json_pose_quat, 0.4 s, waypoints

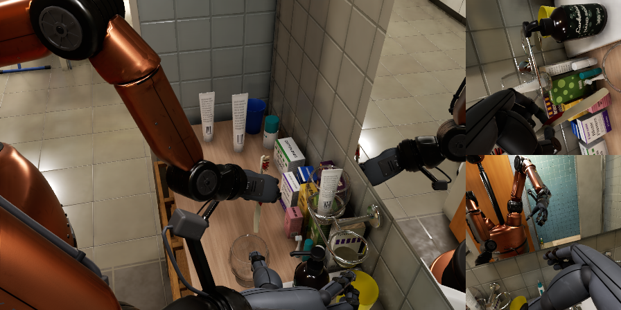R 496 -319 467, 44 75 -49, 86 -51 -1, 81, tips 13 -10 103, 18 89 104, 3 90 105, -11 90 102. L 576 34 221, 32 67 -67, -90 44 1, 3, tips 15 -25 90, 16 -44 91, 5 -37 56, -8 -35 49. Camera 355 -568 860, 19 74 -65, 97 -24 1
{"right": {"position": [0.496, -0.319, 0.467], "rotation": [0.256, -0.750, -0.426, -0.436], "gripper": 0.081, "thumb": [0.013, -0.010, 0.103], "index": [0.018, 0.089, 0.104], "middle": [0.003, 0.090, 0.105], "ring": [-0.011, 0.090, 0.102]}, "left": {"position": [0.576, 0.034, 0.221], "rotation": [0.341, -0.484, 0.776, 0.218], "gripper": 0.003, "thumb": [0.015, -0.025, 0.090], "index": [0.016, -0.044, 0.091], "middle": [0.005, -0.037, 0.056], "ring": [-0.008, -0.035, 0.049]}}

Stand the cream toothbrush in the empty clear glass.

{"left": {"position": [0.568, 0.018, 0.161], "rotation": [0.343, -0.484, 0.775, 0.220], "gripper": 0.000, "thumb": [0.015, -0.026, 0.089], "index": [0.017, -0.041, 0.090]}}
